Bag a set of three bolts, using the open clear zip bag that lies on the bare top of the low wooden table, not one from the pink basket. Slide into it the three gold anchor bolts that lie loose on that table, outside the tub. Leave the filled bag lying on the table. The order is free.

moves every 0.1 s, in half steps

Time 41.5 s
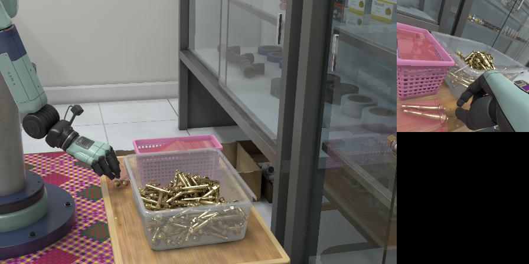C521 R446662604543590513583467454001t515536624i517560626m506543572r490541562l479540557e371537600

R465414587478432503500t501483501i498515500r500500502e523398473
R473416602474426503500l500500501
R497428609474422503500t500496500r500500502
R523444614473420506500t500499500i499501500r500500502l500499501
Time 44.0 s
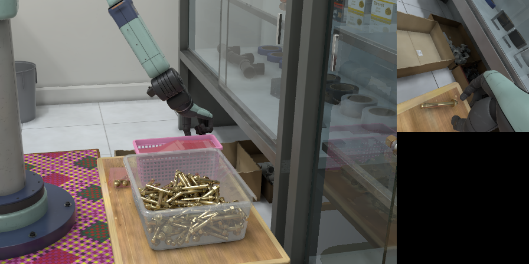C521 R503662664509599496568497574018t515524624i515570626m506543574r490541566l478539560e432532659

R494532519500496500500
R495542523
R496542517
R499538510
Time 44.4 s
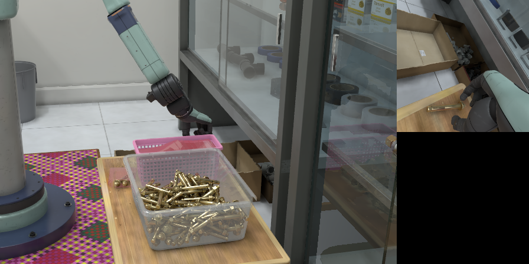C521 R502668667509599496566497575018t515524624i515570626m506543574r490541566l478539560e430539661

R501534504
R500522502
R500512500
hold
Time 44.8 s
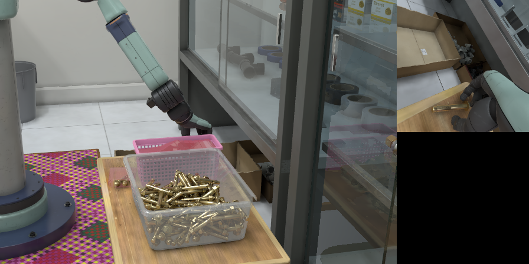C521 R502672667509599496566497575018t515524624i515570626m506543574r490541566l478539560e427545663

Rt500504500i500495500
hold
Ri500495500
Rt500505500i500494500
